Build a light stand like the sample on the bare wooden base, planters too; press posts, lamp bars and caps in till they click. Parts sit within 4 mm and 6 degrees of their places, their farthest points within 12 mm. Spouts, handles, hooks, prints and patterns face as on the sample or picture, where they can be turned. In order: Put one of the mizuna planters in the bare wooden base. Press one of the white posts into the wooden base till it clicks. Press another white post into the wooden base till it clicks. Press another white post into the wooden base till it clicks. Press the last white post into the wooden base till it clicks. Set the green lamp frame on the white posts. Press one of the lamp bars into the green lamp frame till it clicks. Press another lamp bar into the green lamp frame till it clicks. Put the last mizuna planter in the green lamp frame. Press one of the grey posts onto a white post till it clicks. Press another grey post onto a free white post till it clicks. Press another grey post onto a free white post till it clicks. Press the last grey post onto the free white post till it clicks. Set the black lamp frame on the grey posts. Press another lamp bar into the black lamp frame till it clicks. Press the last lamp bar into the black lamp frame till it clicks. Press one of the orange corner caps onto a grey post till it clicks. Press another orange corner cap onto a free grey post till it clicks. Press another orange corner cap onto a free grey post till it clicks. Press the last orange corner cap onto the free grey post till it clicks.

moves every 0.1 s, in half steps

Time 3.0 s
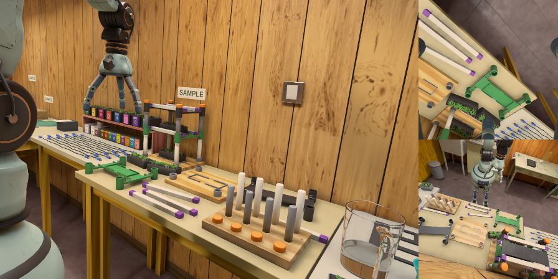C511 R436520439501600500408501540142t500418647i571541647m429541647e418425361

Rt500501500i499500500m501500500
R495498511500506500500t500512500i490494500m510494500
R486496529503516500500
R477494548504524501500t500510499i491495499m509495499
R471492560504532501500t500507499i491495499m509495499
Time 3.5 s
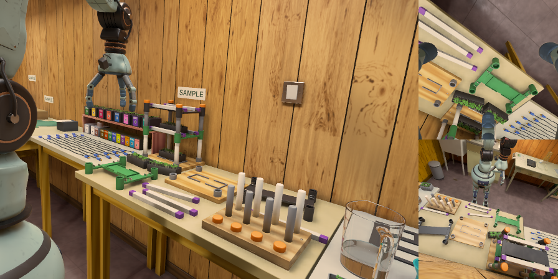C511 R433519447501600501415500552120t500432647i559534647m441534647e419425365

R466492567504536501500t500506500i490495500m510495500
R465492568506538502500t500505500i490494500m510494500
R466492570506538502500t500506500i495497500m505497500
R466492570506538502500t500507500i496497500m504497500
R466492570506536502500t500508500i497498500m503498500
